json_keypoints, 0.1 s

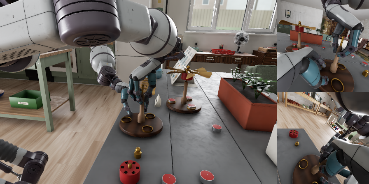R 695 -73 129, 0 -1 -100, -96 -27 0, 8, tips 21 41 153, 33 68 154, 9 71 154. L 679 -8 42, 12 -69 -71, -99 -1 -16, 33, tips 23 -31 153, 34 -85 155, 10 -84 155. Base. Camera 587 -752 406, 13 93 -34, 99 -12 3
{"right": {"points": [694.7, -71.7, 249.4, 708.5, -69.0, 129.4, 681.9, -76.5, 129.3], "thumb": [21.0, 41.5, 152.6], "index": [33.5, 68.5, 154.5], "middle": [9.3, 70.6, 154.0]}, "left": {"points": [664.4, 74.9, 127.5, 652.7, -8.6, 38.1, 704.9, -8.1, 46.4], "thumb": [23.0, -31.2, 152.9], "index": [33.6, -84.6, 154.6], "middle": [9.9, -84.3, 154.7]}, "base": [0.0, 0.0, 0.000]}

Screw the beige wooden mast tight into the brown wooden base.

{"right": {"points": [697.2, -72.3, 248.3, 706.1, -75.4, 128.3, 686.8, -70.0, 128.4], "thumb": [22.3, 52.0, 149.4], "index": [32.5, 62.3, 152.4], "middle": [8.2, 64.6, 152.0]}, "left": {"points": [663.9, 72.9, 118.3, 647.9, -9.8, 27.3, 709.1, -9.5, 37.5], "thumb": [10.0, -23.2, 152.9], "index": [33.7, -84.4, 154.9], "middle": [8.9, -84.3, 154.7]}, "base": [-0.1, 0.0, 0.000]}
